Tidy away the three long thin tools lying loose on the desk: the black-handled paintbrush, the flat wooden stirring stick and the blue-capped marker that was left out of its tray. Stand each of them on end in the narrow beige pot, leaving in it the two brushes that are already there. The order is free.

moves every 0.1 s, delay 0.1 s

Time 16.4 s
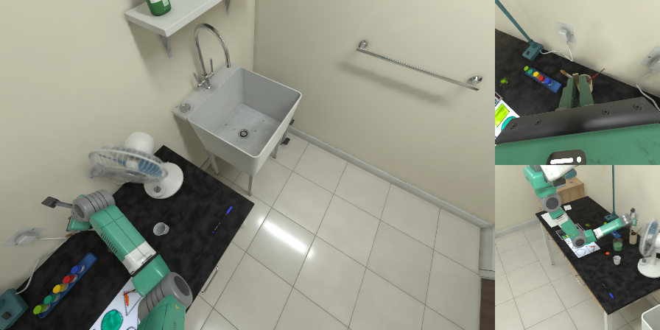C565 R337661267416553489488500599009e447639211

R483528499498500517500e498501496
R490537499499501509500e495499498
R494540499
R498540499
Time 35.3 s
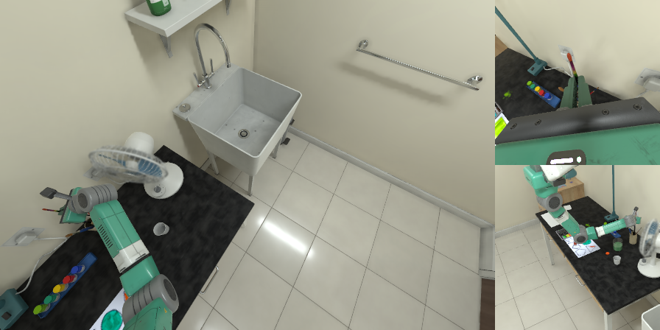C565 R332655271409539488487500599005e439636211

R491536500499501509500
R496540500
R498541500
R498540499e491495505
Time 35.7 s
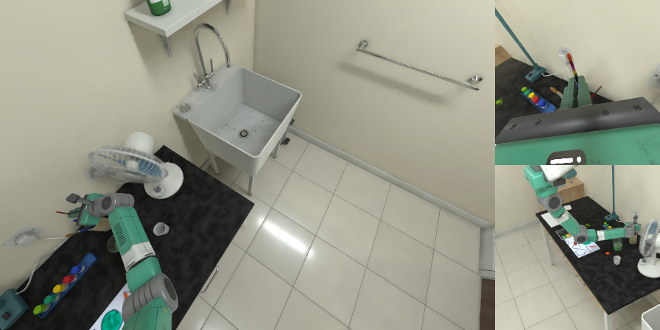C565 R329671271406531488488500599005e438635212

R498537499e489493506
R498530500
R500522501
R500514500
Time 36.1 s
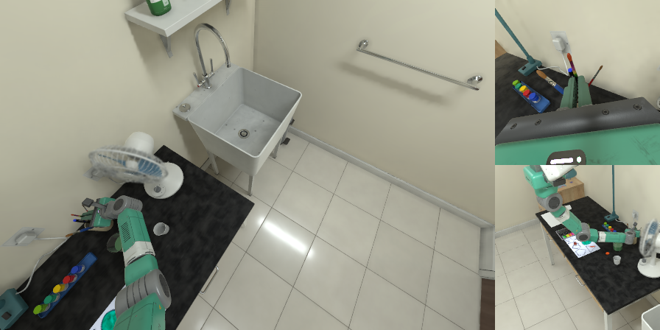C565 R328683271406531488488500599005e434633215

hold
hold
hold
R500500500500500500514
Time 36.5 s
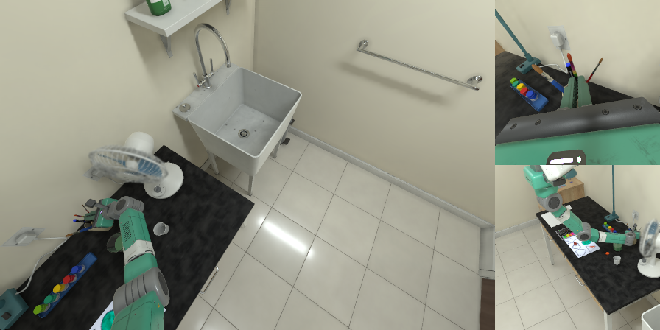C565 R328685271406531489488500599005e434632216

hold
hold
hold
hold
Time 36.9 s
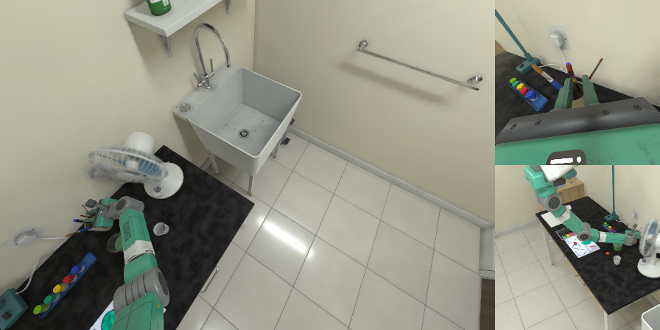C565 R328685271406531489488500599019e434632216

hold
R508497501
R517494502
R529489501
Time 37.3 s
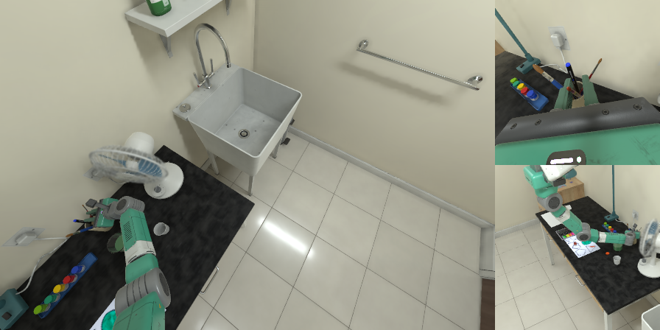C565 R331683272406532489488500599019e436634214

R535483499
R538473492
R536466485500500501540
R529464481500500501540
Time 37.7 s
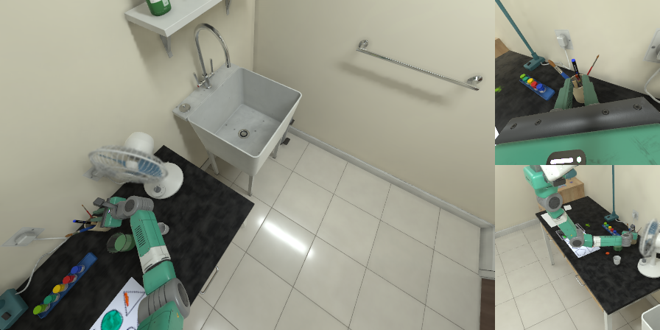C565 R346674269406532489489500599033e450641206

R523468481500500501540
R515475486500499501525
R510483490
R504491495
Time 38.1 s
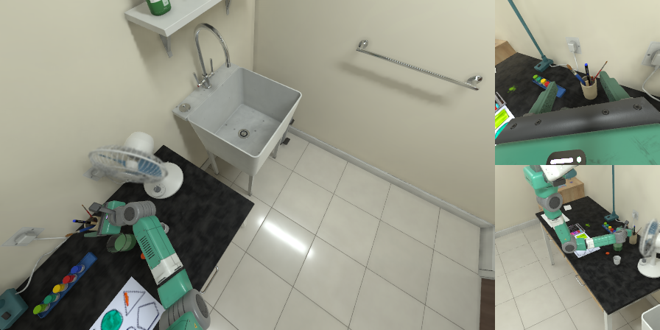C565 R353663263406531489488500599080e460644200

hold
hold
hold
hold
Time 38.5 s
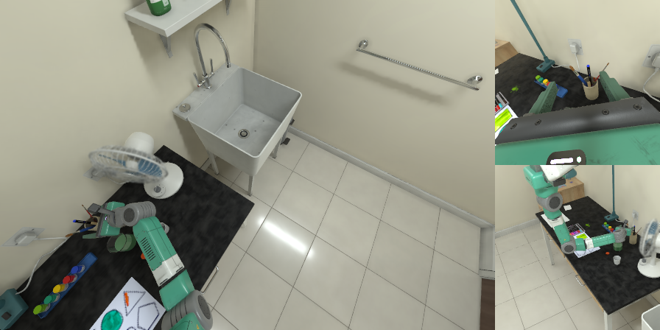C565 R353663263406531489488500599080e461644200

hold
hold
hold
hold
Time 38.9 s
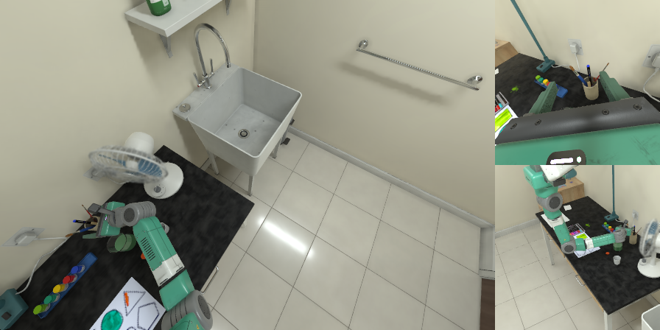C565 R353663263406531488488500599080e461644200

hold
hold
hold
hold
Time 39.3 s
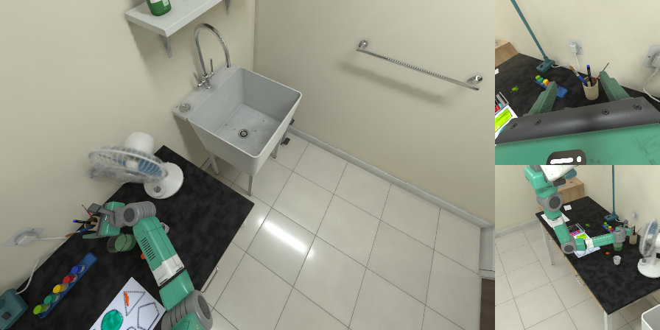C565 R353663263406531488488500599080e461644200

done
